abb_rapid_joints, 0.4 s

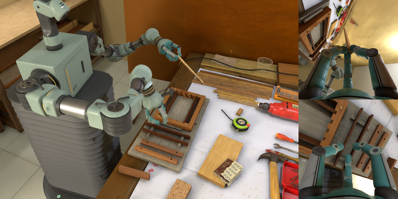R joints 94 13 -95 112 -148 111 -18, 495 -4 94, 42 -5 -91, -16 -99 -2, 27, tips 0 -22 147, 18 10 146, -19 11 146. L joints -3 49 31 110 -91 67 3, 480 395 188, 77 -63 -11, 61 66 44, 3, tips 0 13 147, 6 -5 145, -5 -5 145. Torso joints 265. Base. Camera 668 -801 911, -21 73 -65, 96 27 -1
T_ROB_R: MoveAbsJ [94.3,13.4,-95.1,111.7,-148.1,111.3,-17.8], vmax, fine, tool0;
T_ROB_R: g_MoveTo 27.1;
T_ROB_R: Set_thumb [0.0,-21.6,146.5];
T_ROB_R: Set_index [18.5,10.4,146.2];
T_ROB_R: Set_middle [-19.0,10.8,146.4];
T_ROB_L: MoveAbsJ [-2.5,48.7,30.6,110.2,-91.2,66.9,2.8], vmax, fine, tool0;
T_ROB_L: g_MoveTo 2.8;
T_ROB_L: Set_thumb [0.0,13.0,146.9];
T_ROB_L: Set_index [6.3,-5.0,144.6];
T_ROB_L: Set_middle [-4.9,-5.1,145.1];
Set_torso [265.3];
Set_base [0.0,0.0,0.0];

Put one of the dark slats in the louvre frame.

T_ROB_R: MoveAbsJ [92.8,13.2,-96.2,110.6,-149.1,109.5,-18.3], vmax, fine, tool0;
T_ROB_R: g_MoveTo 27.7;
T_ROB_R: Set_thumb [0.0,-21.7,146.5];
T_ROB_R: Set_index [18.8,10.6,146.3];
T_ROB_R: Set_middle [-19.3,11.1,146.5];
T_ROB_L: MoveAbsJ [-2.5,48.7,30.6,110.3,-91.2,66.9,2.8], vmax, fine, tool0;
T_ROB_L: g_MoveTo 0.5;
T_ROB_L: Set_thumb [0.0,0.3,140.8];
T_ROB_L: Set_index [-4.1,2.0,137.9];
T_ROB_L: Set_middle [5.2,3.5,137.8];
Set_base [0.0,-0.1,0.0];
